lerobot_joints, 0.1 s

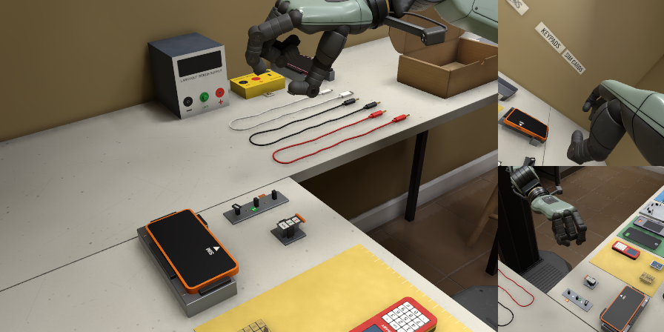R joints 31 -5 119 27 -44 -32, 595 -204 219, 58 -19 -79, 79 -8 60, 29, tips 22 22 130, 22 88 130, 8 53 90, -14 49 80. Torso joints 738. Camera 893 336 461, -36 -77 -52, -89 46 -6
{"j1.pos": 31.2, "j2.pos": -5.2, "j3.pos": 119.3, "j4.pos": 27.2, "j5.pos": -44.0, "j6.pos": -31.8, "grip.pos": 25, "thumb_x.pos": 21.8, "thumb_y.pos": 22.3, "thumb_z.pos": 129.9, "index_x.pos": 22.0, "index_y.pos": 88.2, "index_z.pos": 130.4, "middle_x.pos": 7.7, "middle_y.pos": 52.6, "middle_z.pos": 90.1, "ring_x.pos": -13.5, "ring_y.pos": 48.6, "ring_z.pos": 79.6, "t1.pos": 738.2}

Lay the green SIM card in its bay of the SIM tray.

{"j1.pos": 31.9, "j2.pos": -2.1, "j3.pos": 117.8, "j4.pos": 24.7, "j5.pos": -51.9, "j6.pos": -27.7, "grip.pos": 21, "thumb_x.pos": 22.2, "thumb_y.pos": 24.9, "thumb_z.pos": 128.9, "index_x.pos": 22.9, "index_y.pos": 84.8, "index_z.pos": 130.6, "middle_x.pos": 7.6, "middle_y.pos": 52.2, "middle_z.pos": 89.6, "ring_x.pos": -13.5, "ring_y.pos": 48.6, "ring_z.pos": 79.5, "t1.pos": 738.2}
